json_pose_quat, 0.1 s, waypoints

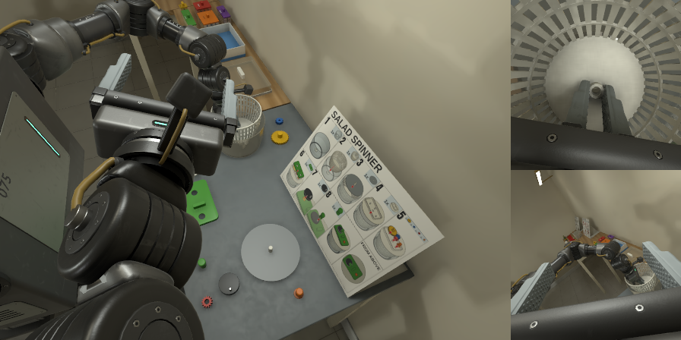R 388 -53 603, 27 96 -7, 91 -28 -31, 110. L 529 356 80, 24 -9 -97, -34 -94 0, 17. Camera 395 -358 818, 16 56 -81, 96 -29 -2
{"right": {"position": [0.388, -0.053, 0.603], "rotation": [0.492, -0.646, -0.344, -0.472], "gripper": 0.110}, "left": {"position": [0.529, 0.356, 0.080], "rotation": [0.023, 0.977, -0.172, 0.125], "gripper": 0.017}}

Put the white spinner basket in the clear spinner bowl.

{"right": {"position": [0.387, -0.053, 0.603], "rotation": [0.489, -0.648, -0.339, -0.476]}, "left": {"position": [0.529, 0.355, 0.050], "rotation": [0.022, 0.976, -0.177, 0.128], "gripper": 0.000}}
